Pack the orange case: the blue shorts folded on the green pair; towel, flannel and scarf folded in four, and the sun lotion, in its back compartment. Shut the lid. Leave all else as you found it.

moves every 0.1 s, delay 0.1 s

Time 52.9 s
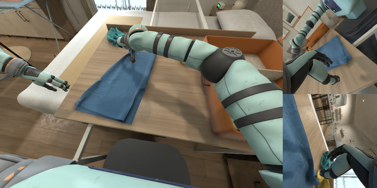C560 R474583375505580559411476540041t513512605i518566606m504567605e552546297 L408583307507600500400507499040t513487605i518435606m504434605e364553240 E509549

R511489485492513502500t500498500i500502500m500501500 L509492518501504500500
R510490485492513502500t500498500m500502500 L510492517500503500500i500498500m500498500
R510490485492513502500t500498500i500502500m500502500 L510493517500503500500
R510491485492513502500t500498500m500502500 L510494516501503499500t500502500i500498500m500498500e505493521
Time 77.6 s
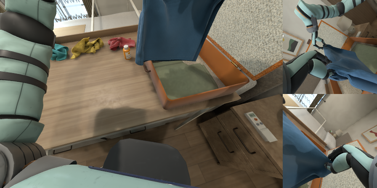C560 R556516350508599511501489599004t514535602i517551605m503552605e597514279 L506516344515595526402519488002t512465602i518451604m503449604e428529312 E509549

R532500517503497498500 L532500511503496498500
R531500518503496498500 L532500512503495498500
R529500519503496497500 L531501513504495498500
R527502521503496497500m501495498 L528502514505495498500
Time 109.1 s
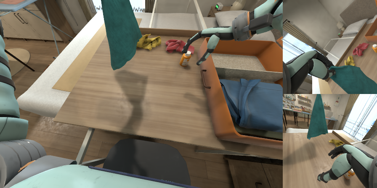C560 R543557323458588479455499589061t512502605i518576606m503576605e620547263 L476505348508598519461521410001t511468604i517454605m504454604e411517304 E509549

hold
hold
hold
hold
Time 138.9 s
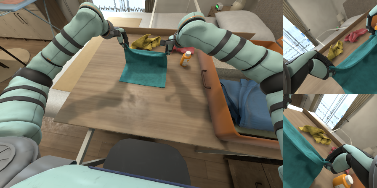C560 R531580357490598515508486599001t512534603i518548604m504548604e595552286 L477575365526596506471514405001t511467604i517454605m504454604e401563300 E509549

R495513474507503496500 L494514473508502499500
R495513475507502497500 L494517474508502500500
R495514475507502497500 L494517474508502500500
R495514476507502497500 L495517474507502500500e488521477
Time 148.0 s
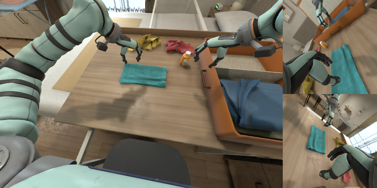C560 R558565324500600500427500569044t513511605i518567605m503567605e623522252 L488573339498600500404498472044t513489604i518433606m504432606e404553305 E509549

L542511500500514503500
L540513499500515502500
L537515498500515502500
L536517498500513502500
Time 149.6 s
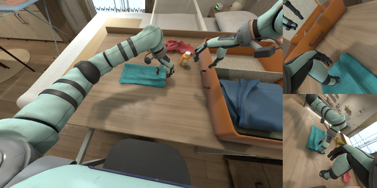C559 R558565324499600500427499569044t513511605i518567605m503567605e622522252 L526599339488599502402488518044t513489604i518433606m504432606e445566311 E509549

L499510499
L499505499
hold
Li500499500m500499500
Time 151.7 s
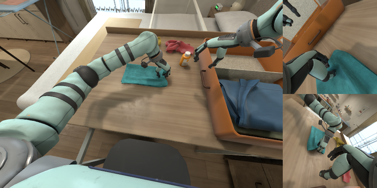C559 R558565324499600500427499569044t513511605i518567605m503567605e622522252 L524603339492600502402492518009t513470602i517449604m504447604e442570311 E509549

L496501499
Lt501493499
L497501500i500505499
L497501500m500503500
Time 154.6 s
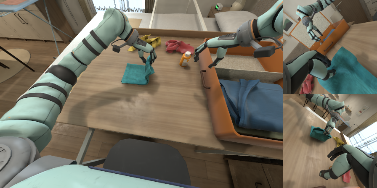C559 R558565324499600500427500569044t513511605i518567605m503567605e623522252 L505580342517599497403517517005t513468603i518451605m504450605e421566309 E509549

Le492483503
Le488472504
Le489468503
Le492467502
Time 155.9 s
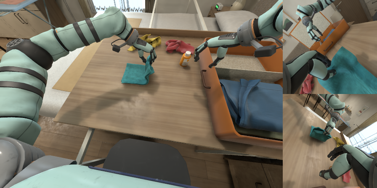C560 R558565324499600500427500569044t513511605i518567605m503567605e623522252 L505580342517599497403517517005t513468603i518451605m504450605e415544310 E509549

L484501501499499493500e486508494
L479503502498498490500
L475505503498498489500
L475507503498499488500
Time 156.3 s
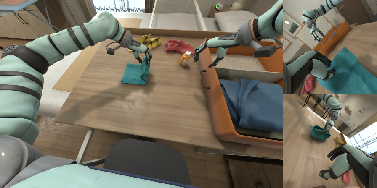C559 R558565324499600500427499568044t513511605i518567605m503567605e623522252 L498582343529596496405529515005t513468603i518451605m504450605e405550306 E509549

L476508503499499488500e483529486
L477510503499498488500e486532486
L478512503498498489500e489533485
L479514502498498489500e493533486
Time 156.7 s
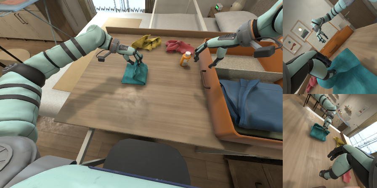C559 R559565324499600500427500569044t513511605i518567605m503567605e623522252 L490585345544590495411544512005t513468603i518451605m504450605e399559300 E509549

L481515502499498490500e496533486
L482517502499499491500e500532487
L485516501499500492500e503527489
L489511500499500495500e504519492
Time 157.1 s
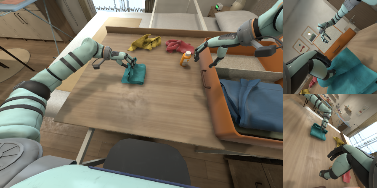C560 R559565324500600500427500569044t513511605i518567605m503567605e623522252 L480593346558581494419559509005t513468603i518451605m504450605e397576292 E509549

L494507499500500498500e504512496
L498503499500500499500
hold
hold
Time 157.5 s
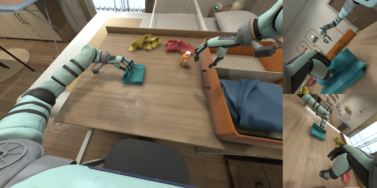C560 R559565324500600500427500569044t513511605i518567605m503567605e623522252 L478596346561579493422562509005t513468603i518451605m504450605e397579291 E509549

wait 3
Lt501492497i499507497
Lt501494498i499506498m500504499
Lm500503499
Lt500497499i500504499m500502499
Lt500502501i500500499m500499500
Lt500505501i500497500m500498500
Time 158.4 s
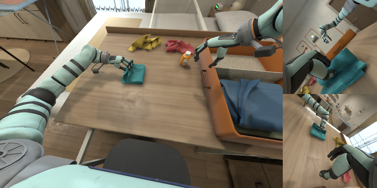C560 R559565324500600500427500569044t513511605i518567605m503567605e623522252 L478596346561579493422562509006t513469603i517451605m504449605e397579291 E509549

Lt500505501i500496500m500498500
Lt500505501m500498500
Li500497500m500498500
Lt500504500i500497500m500497500
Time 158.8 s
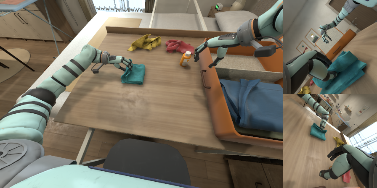C560 R559565324500600500427500569044t513511605i518567605m503567605e623522252 L478596346561579493422562509015t513475605i517447605m504447605e397579291 E509549

Lt500502500
hold
Lt500501500i500498500m500498500
Lt500503500i500497500m500497500
hold
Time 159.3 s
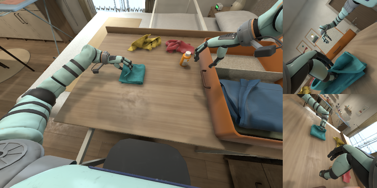C560 R559565324500600500427500569044t513511605i518567605m503567605e623522252 L478596346561579493422562509022t513478605i517443605m504443605e397579291 E509549

hold
Lt500502500i500499500m500499500
Lt500504500i500497500m500496500
Li500497500
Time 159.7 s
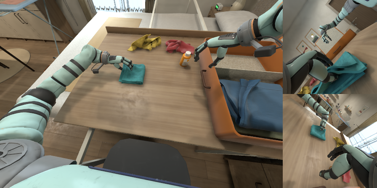C560 R559565324500600500427500569044t513511605i518567605m503567605e623522252 L478596346561579493422562509028t512481605i518440605m504440605e397579291 E509549

hold
hold
L498499499501499505500i500499500
L496499499501498511500e499495502
L492499499501498514500
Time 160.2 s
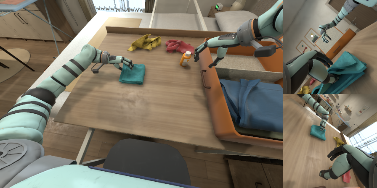C560 R559565324500600500427500569044t513511605i518567605m503567605e623522252 L478596346559581494420559508033t512483605i518438605m504438605e397578291 E509549

L489500499501498514500
L485500500501498515500
L481500500501498515500
L478501501501498515500
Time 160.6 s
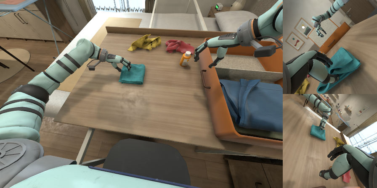C560 R559565324500600500427500569044t513511605i518567605m503567605e623522252 L471597347538593497408538506033t512484605i518438605m504438605e393570292 E509549

L476500501501498514500
L477497502501497512500
L479493503501496511500t500501500i500499500m500499500
L482485504500495508500
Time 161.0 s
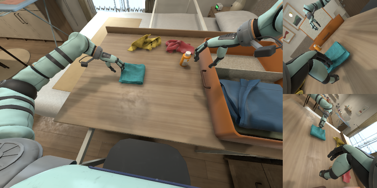C560 R559565324500600500427500569044t513511605i518567605m503567605e623522252 L462598348521598499402521503033t512484605i518438605m504438605e390565291 E509549

L485479504500495506500t500502500i500498500m500498500
L488475504500494505500
L489474505500493505500
L490474505499491504500t500502500i500498500m500498500
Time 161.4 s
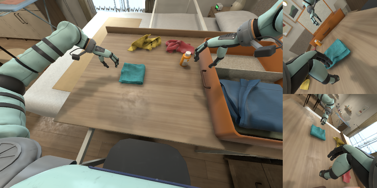C560 R559565324500600500427500569044t513511605i518567605m503567605e623522252 L454588350509600501401509494037t512485605i518436605m504436605e387555291 E509549

L492474506499490504500
L493474506499490504500t501503500i500498500m500498500
L494474506500490504500
L496479505500491503500i500498500m500499500
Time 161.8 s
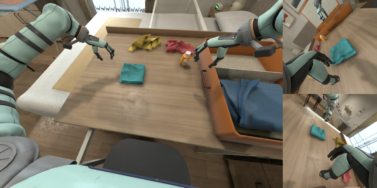C560 R559565324500600500427500569044t513511605i518567605m503567605e623522252 L450579353504600500402504481040t512487605i518434605m504434605e386549291 E509549

L498485503500494502500t500501500m500499500
L499491501500497501500i500499500
hold
hold
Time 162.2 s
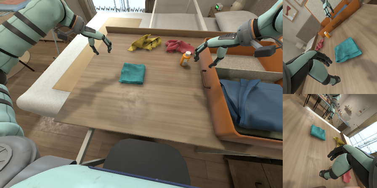C560 R559565324500600500427500569044t513511605i518567605m503567605e623522252 L449573355500600500404500471043t513489605i518432605m504433605e386545292 E509549

R490500502500498501500t500499500i500501500m500501500
R480502505501494502500t500498500i500502500m500502500
R471504509502491503500
R464506512503489504500t500498500i500502500m500502500
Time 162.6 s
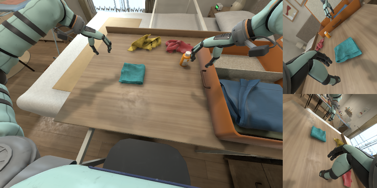C559 R553566326498600501423498564046t513510605i518569605m503569605e620523259 L449572355500600500404500471043t513489605i518432605m504433605e386545292 E509549

R461508512503489504500
R461510511503489504500t500498500i500502500m500502500
R461511511503488504500t500498500
R462512511503488505500t500498500i500502500m500502500
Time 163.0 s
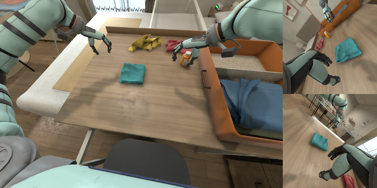C560 R535571332492600503414491549050t513508605i518571605m503571605e612530272 L449573355500600500404500471043t513489605i518432605m504433605e387545291 E509549

R463514511503488505500t500498500i500502500m500502500
R463515511503488505500t500498500e474520526
R463515511503489505500
R463515511502491505500
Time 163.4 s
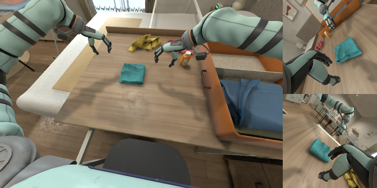C560 R520577337485599504407484534053t512506605i518572605m503572605e604536280 L449573355500600500404500471043t513489605i518432605m504433605e387545291 E509549

R464517511502492505500
R466519510502493505500
R470524508502493505500
R475527506502493505500
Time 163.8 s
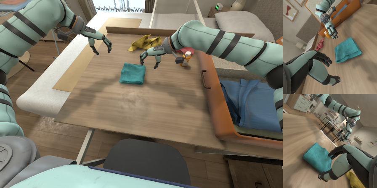C560 R502586342476597504405476520054t512506605i518573605m503573605e588550290 L449573355500600500404500471043t513489605i518432605m504433605e387545291 E509549

R485525503501495503500
R494518501
R500509499
R501502498
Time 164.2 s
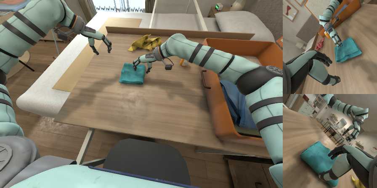C560 R496596344473596503405472514054t512506605i518573605m503573605e583558291 L449573355500600500404500471043t513489605i518432605m504432605e387545291 E509549

hold
hold
R501503499
R501508499
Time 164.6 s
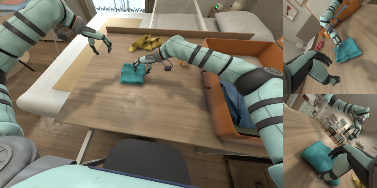C560 R496597344473596503405473514054t512506605i518573605m503573605e583558291 L449573355500600500404500471043t513489605i518432605m504433605e387545291 E509549

R501510498
R501509498
R501505499
hold
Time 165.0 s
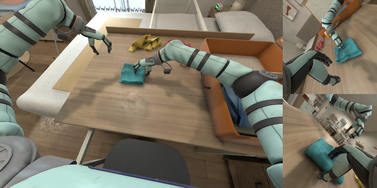C559 R496601344473596503405472514054t513506604i518573605m503573605e583561291 L449573355500600500404500471043t513489605i518432605m504433605e387545291 E509549

hold
hold
Re500493502
Re500480504
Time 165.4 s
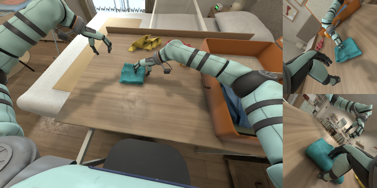C559 R496601344473596503405473514054t513506604i518573605m503573605e583559292 L449573355500600500404500471043t513489605i518432605m504433605e387545292 E509549

R500502499t500498500e498474505
Re496474504
Re493476504
R501502499e492478503
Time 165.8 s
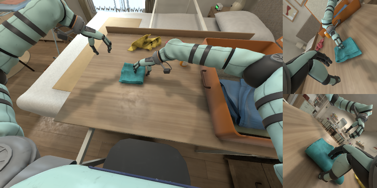C559 R496601344473596503405473514054t512506604i518573605m503573605e581545294 L449573355500600500404500471043t513489605i518432605m504433605e387545292 E509549

Re493483502
hold
R501502499
hold
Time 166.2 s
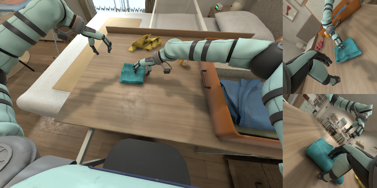C560 R496601344473596503405473514054t513506604i518573605m503573605e580540294 L449573355500600500404500471043t513489605i518432605m504432605e387545292 E509549

hold
hold
R500502499501500502500t500500501i500499500
R500502499501500503500t500505500i500496500m500498500
R500503499501500504500t500510500i500493500m500497500
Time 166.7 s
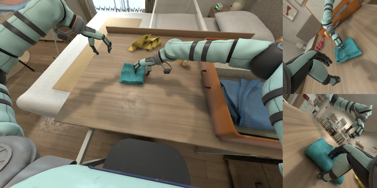C559 R496601344472596504405472514054t513506605i518572605m503573605e580540294 L449573355500600500404500471043t513489605i518432605m504433605e387545292 E509549

R499503499500500504500t500511499e503516499
R499503499500500503500t501514499i500492500m500495500e503518499
R499502499501500503500t501513498i499491499m500493499
R499501499501500504500t500511498i499491499m500493499
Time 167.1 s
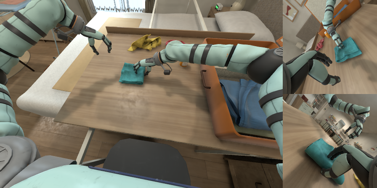C560 R496601344469595504406469514035t513519604i518564605m503569605e581544294 L449573355500600500404500471043t513489605i518432605m504433605e387545292 E509549

R500500498501500504500t500508499i500492499m500493499
R500499498500500503500t500507499i500493499m500493499e502515498
R500499499500500503500i500493499e501515498
R500500499501500503500t500505499i500493499m500495500e501514498
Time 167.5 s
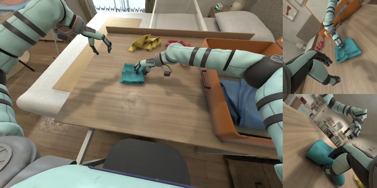C559 R495602344464593505408463514018t514528602i517556604m503560604e583550293 L449573355500600500404500471043t513489605i518432605m504432605e387545291 E509549

R500500499501500502500t500505499i500494499m500495500e501513499
R500500499500500502500t500505499i500494499m500495500e500512499
R500500499500500503500t500505499i500494499m500495499e500512498
Rt500505499i500493499e499510498
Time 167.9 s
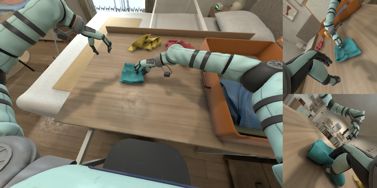C560 R495602344461592505409460513013t514530602i517554604m503558605e584553292 L449573355500600500404500471043t513489605i518432605m504433605e387545291 E509549

Rt500506499m501495499
R500500499i500493498
Rt500506498m500495499
Rt500506498i500492498
R500500498e498508500
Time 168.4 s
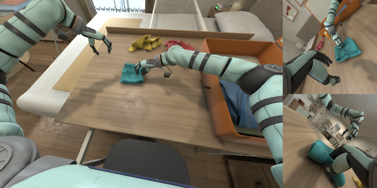C559 R494602345459591506410459514010t514532602i518553605m504555605e584556292 L449573355500600500404500471043t513489605i518432605m504433605e387545292 E509549

R499500498t500506498e498510499
Rm500496499e497508500
R500501499t500507498i499492498
hold
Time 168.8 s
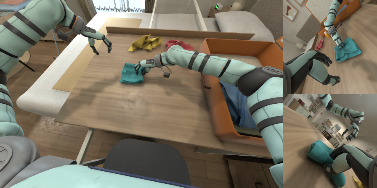C559 R494602345459591506410459513009t514532602i518552605m503554605e584558291 L449573355500600500404500471043t513489605i518432605m504433605e387545292 E509549

hold
Rm500496499
hold
hold
R500490499
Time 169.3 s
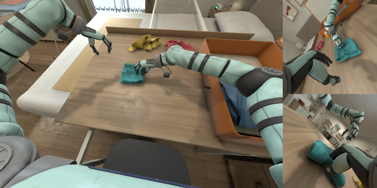C559 R494602345459591506410459513009t513531603i517552605m503553605e584558291 L449573355500600500404500471043t513489605i518432605m504432605e387545292 E509549

R500478499500501499500e502492501
R501466499500502498500t501508498i500492497
R503457498500503498500m500497499
R505453498500504498500i500492497
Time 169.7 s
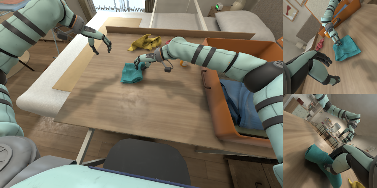C560 R494591344461592506409461516007t513532603i517551605m503552605e586553291 L449573355500600500404500471043t513489605i518432605m504433605e387545291 E509549

R507454498500506499500m500496499
R510455499500508500500t501508497e510466494
R515456500500509500500i499491497e511464491
R519458500500509500500t501509497e513467488
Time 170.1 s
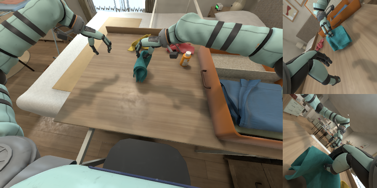C560 R499569345464593511411462527007t513532603i518551605m503552605e591533288 L449573355500600500404500471043t513489605i518432605m504433605e387545291 E509549

R523461499500510500500
R528468499500513500500
R531475500500514501500
R535480500500515501500
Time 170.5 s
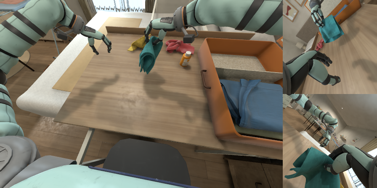C560 R510555346466592518418462542007t512532603i517551605m503552605e599520280 L449573355500600500404500471043t513489605i518432605m504433605e387545291 E509549

R539482499500515500500t502509497e519477474
R542484499501514500500e518479473
R542487499501514501500
R543489499500514501500
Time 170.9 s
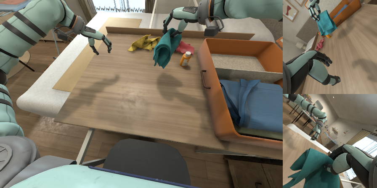C559 R528549346470592526430460559007t511532603i517551605m503552605e608511268 L449573355500600500404500471043t513489605i518432605m504433605e387545292 E509549

R544490499500514500500
R544491499500514500500
R543493499500513500500
R544495499500514500500e510495478
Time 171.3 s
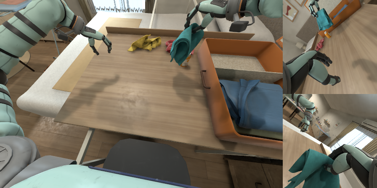C559 R545546347474591531442460571007t511532603i517550605m503552605e613508259 L449573355500600500404500471043t513489605i518432605m504433605e387545292 E509549

R544496499501514500500e508495479
R543497499501513500500e508498481
R544499500501513500500
R544499500501513500500
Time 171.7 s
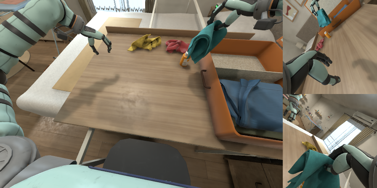C560 R567545347481591537460458582007t510532603i517550605m503552605e619507247 L449572355500600500404500471043t513489605i518432605m504432605e387545292 E509549

R544498500500512499500
R544498500500512499500
R543499500501513500500
R544499500501513500500
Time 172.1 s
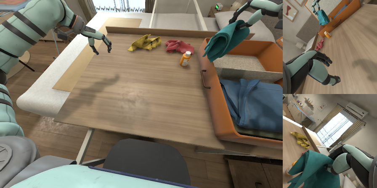C560 R584545348488591540474458587007t510532603i517550605m503552605e621509242 L449573355500600500404500471043t513489605i518432605m504433605e386545292 E509549

R544498500501512500500
R544498500501512500500e502501494
R543499499501513500500
R543498499501512499500
